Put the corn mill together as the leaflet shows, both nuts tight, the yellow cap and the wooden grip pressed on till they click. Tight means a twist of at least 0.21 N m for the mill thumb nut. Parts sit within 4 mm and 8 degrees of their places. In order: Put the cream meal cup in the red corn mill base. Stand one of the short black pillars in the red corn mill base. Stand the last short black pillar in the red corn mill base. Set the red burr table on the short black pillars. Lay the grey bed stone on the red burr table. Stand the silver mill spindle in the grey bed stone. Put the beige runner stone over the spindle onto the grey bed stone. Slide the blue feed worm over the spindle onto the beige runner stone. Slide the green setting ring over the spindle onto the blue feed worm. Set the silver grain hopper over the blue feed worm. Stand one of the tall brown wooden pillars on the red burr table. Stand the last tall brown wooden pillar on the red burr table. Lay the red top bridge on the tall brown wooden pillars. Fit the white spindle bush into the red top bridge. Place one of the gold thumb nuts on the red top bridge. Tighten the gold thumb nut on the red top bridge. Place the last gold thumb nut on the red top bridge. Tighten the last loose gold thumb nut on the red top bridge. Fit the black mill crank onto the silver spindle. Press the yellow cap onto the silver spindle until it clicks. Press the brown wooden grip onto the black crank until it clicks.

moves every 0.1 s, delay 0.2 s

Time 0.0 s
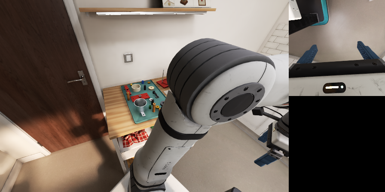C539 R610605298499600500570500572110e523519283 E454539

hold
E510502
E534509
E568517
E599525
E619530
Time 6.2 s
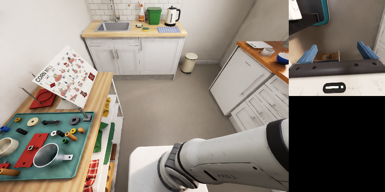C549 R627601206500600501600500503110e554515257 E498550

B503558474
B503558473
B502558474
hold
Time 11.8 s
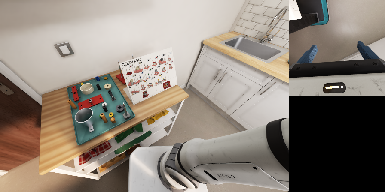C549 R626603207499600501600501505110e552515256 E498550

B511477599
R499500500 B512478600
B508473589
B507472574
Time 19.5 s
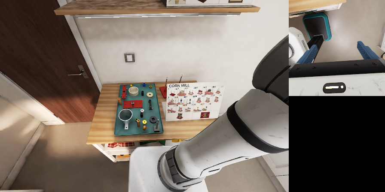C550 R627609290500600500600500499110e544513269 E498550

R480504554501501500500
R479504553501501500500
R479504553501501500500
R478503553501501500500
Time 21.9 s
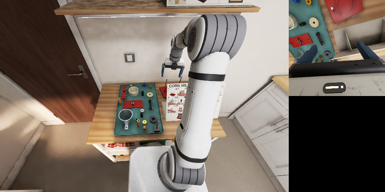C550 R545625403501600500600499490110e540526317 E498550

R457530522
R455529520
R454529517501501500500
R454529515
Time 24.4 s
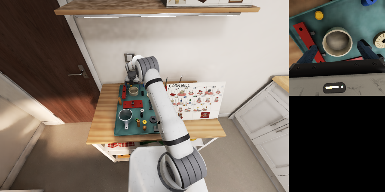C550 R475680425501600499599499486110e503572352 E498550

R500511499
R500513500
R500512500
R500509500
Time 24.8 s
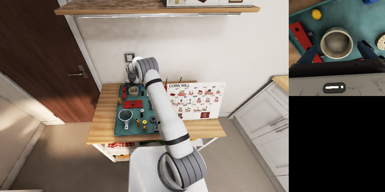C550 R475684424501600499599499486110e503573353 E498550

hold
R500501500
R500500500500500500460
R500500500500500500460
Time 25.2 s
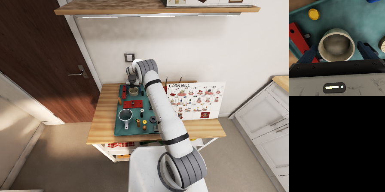C550 R475688424501600499599499486110e503576354 E498550

R500499500500500500460
hold
R500499499500500500460
R500500500500500500460
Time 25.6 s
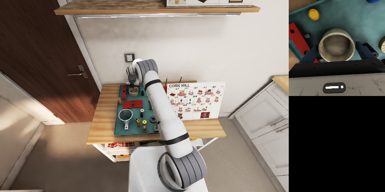C550 R475688425501600499599499486097e503576354 E498550

R500500500500500500490
R500500500500500500490
R500500500500500500490
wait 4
R500490500
R500478500
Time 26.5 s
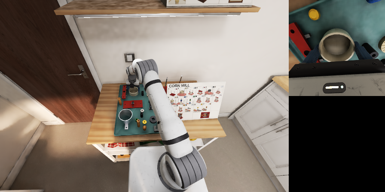C550 R475687425501600499599499486089e503576354 E498550

R501463500
R504454499
R515452501500502500500
R528455502500503500500
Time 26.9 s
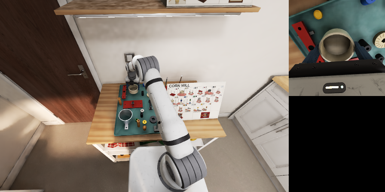C550 R475677425501600499599499486089e503571352 E498550

R539461503500504500500
R545465502499505500500
R548468503499505500500
R549469503500505500500
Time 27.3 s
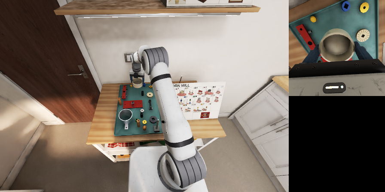C550 R488659425500600499598500481089e511559347 E498550

R549469503500505500500
R549469503500506500500
R549469504500505500500
R549470503500505499500
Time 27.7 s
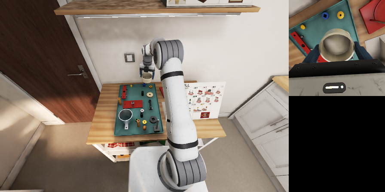C550 R508646427500600499596500474089e522551344 E498550

R550473503500506499500
R552476504500506500500
R554484504500506500500
R556491503500506500500
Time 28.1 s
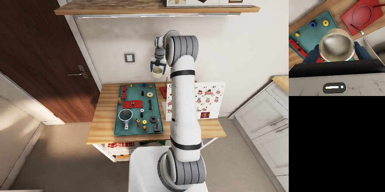C550 R530634428500600499594500466089e532546341 E498550

R557496503500506499500
R556502503500506499500
R549516504500505500500
R539531503500504500500
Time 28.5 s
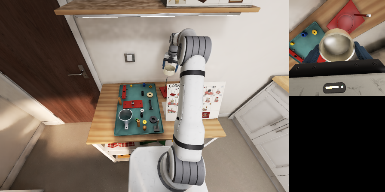C550 R553631430500600499591500457089e543546341 E498550

R522545502
R508553500
R500557499
R499557499
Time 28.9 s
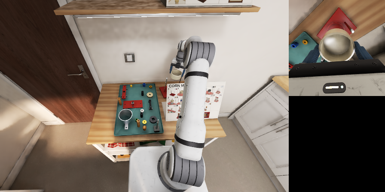C550 R567646431500600499588500453089e551553346 E498550

R500553500
R500548499
R499537499
R499526499
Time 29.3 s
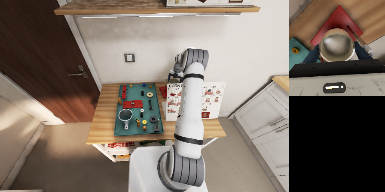C550 R567669431500600499588500453089e552562352 E498550

R500512500
R500503500
hold
hold
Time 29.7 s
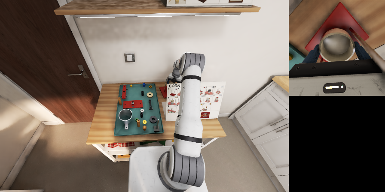C550 R567679431500600499589500453089e553568355 E498550

R495501497
R491502495
R492504496
R497506498
R500508500500501500500
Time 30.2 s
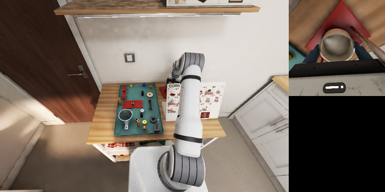C550 R565679430500600499588500453089e552568355 E498550

R501508500
R500507500
R500506499
hold
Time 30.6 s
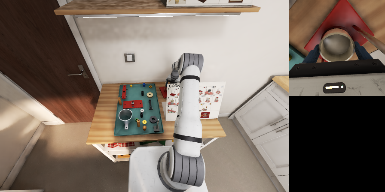C550 R564683430500600499588500453089e552569356 E498550

hold
R500500500
hold
R500501500501500500514
R500501500501500500513
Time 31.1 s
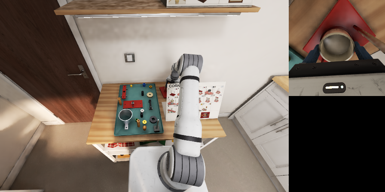C550 R564684430500600499588499453089e552570356 E498550

hold
R500501500
hold
hold
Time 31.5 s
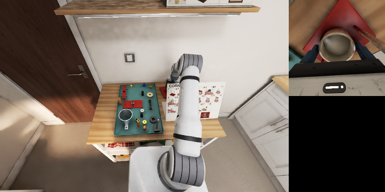C550 R564685429500600500588500453102e552570356 E498550

hold
hold
R500489500
R500478500
R500465499
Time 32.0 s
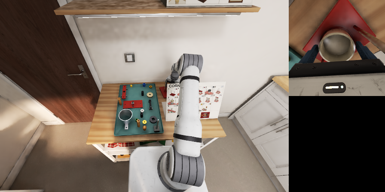C550 R564685430500600500588500453102e552570356 E498550

R500457499499499500460
R498449499499498500460
R495446499499497501460
R491444498498495501460
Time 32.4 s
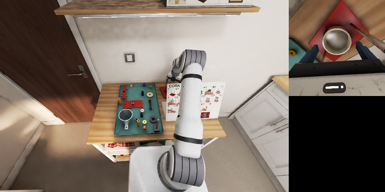C550 R564671430500600500588500453102e551563352 E498550

R488447497497492501460
R482457496496487502460
R477470495494484502468
R475484494493483502500
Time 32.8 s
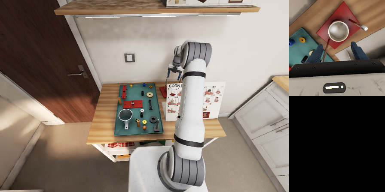C550 R561648429499600497592500460072e548553346 E498550

R474494494493482501500
R474499494494481501500
R474499494494482501500
R475499494494482500500
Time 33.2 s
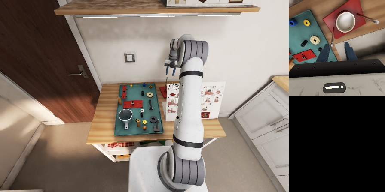C550 R551640426498599488599500484040e544552346 E498550

R475500494493482500500
R475500494493482499500
R475500494494482499500
R475502494494482498500
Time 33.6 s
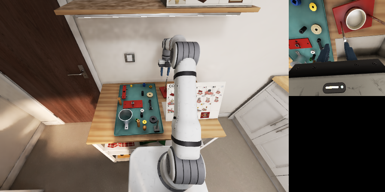C550 R540640424502598479599500511040e538554348 E498550

R476506494494482498500
R476514495494482498500
R476519495494482497500
R476523495495482497500
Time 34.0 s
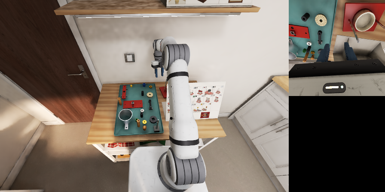C550 R530641422511595472593500537040e530557350 E498550

R476524495495481497500
R476524495495481496500
R476524496495482496500
R476524496496482495500
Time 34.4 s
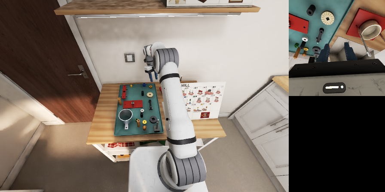C550 R519650420523592469580500560040e521562352 E498550

R477524496496482495500
R476524496496482495500
R476524497497482495500
R478524497498483495500
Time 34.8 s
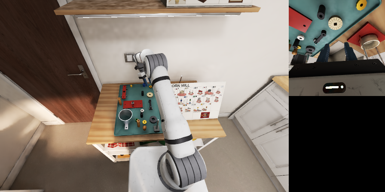C550 R509660418538588471561500579040e511570354 E498550

R480523497498485495500
R486521498499489497500
R491518500499493498500
R497510500
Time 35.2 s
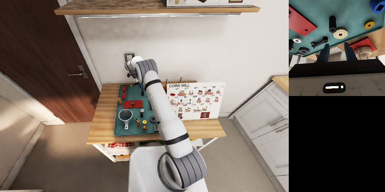C550 R500670417550584478539500592040e501577354 E498550

R499503500500499500500
hold
hold
R500505499
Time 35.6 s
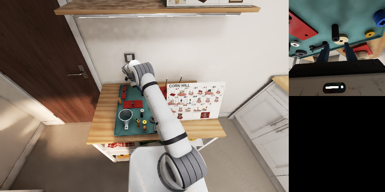C550 R498675417553583481533500594040e499580354 E498550

R500511498
R500515499500499500500
R500515500
R500512500
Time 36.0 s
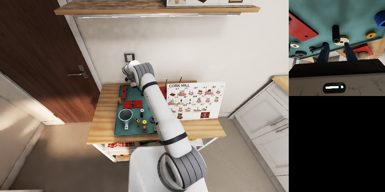C550 R498677416553583481533500594040e499581354 E498550

R500508500
R500504499
hold
hold
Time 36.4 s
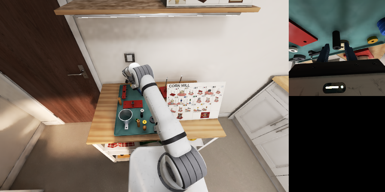C550 R498683416553583482533500595040e498584355 E498550

R500499500500500500460
hold
R500500500
hold
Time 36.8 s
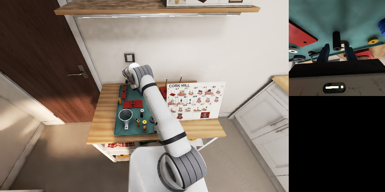C550 R498683416553583482533500595040e498584355 E498550

hold
hold
hold
hold
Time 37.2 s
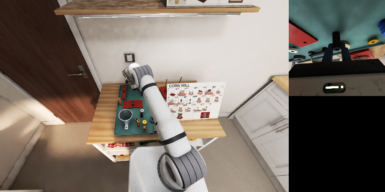C550 R498683416553583482533500595020e498585355 E498550

R504487500500499500500
R509474501500497500500
R520463503500493500500
R530460505500489500500
R537457507500486500500
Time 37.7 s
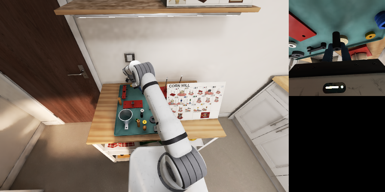C550 R500676417554583483529500596020e499580354 E498550

R539456506500485500500
R538456506500486500500
R538457506500486499500
R538458507500486499500
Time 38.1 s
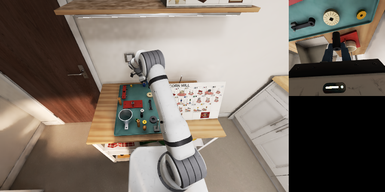C550 R516658419555583494510500600020e508563349 E498550

R538458506500485500500
R536460506500486500500
R533464505500488499500
R525477504500491499500
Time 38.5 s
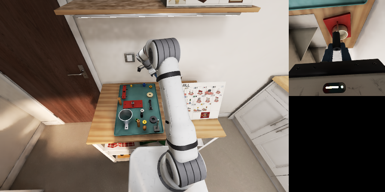C550 R532641422555583506488500599020e517548341 E498550

R517490503500493500500
R508498502
R502500501
hold
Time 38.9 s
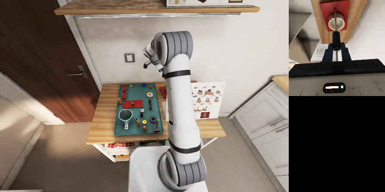C550 R541633424554583513476500597020e524541335 E498550

hold
R510500501
R519501503
R521501504
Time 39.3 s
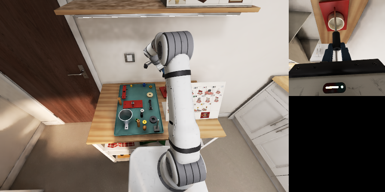C550 R542633424554583513476500597020e524541335 E498550

R515501504
R508502502
R503503500
R501503500
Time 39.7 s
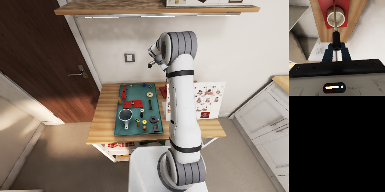C550 R549633426554583513476500597020e527541336 E498550

R500502500
R500503500
R500504499
R500505499
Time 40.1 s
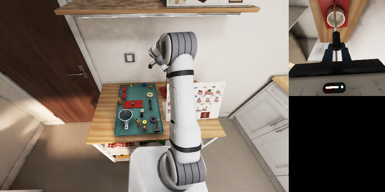C550 R550634426554583513476500597020e528542337 E498550

R500505500
hold
R500501500
hold
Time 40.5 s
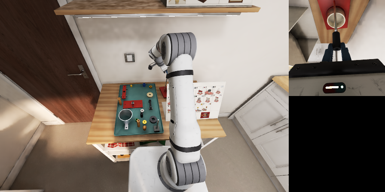C550 R550637425554583513476500597020e528542337 E498550

hold
R500511500
R500524500
R500532500
R499533500
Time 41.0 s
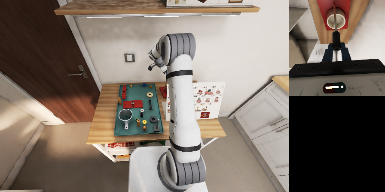C550 R550640426554583513476500597020e528543338 E498550

R500533500
R500533500
R500533500
R500533500
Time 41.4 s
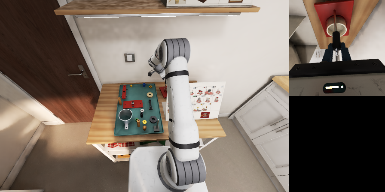C550 R549654426554583513476501597020e527549343 E498550

R500534500501499500500
R500533500
R500531500
R500528500
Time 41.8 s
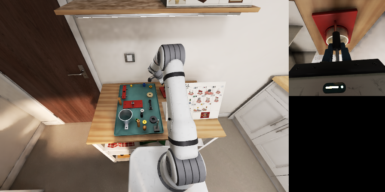C550 R549668426554583514475500597020e526556349 E498550

R500521500
R500514500500500500515
R500506500500500500514
hold
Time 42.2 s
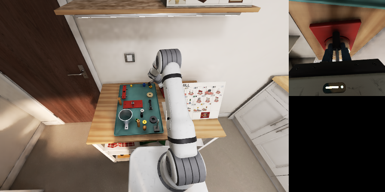C550 R549679426554583514475500597020e526563353 E498550

hold
hold
hold
hold
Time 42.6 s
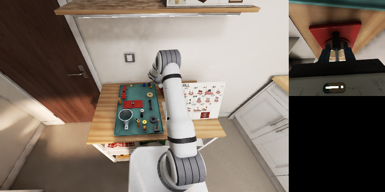C550 R549680426554583514475500597034e526564354 E498550

hold
R500490499
R500479500
R500466500
R500457500
R500450500
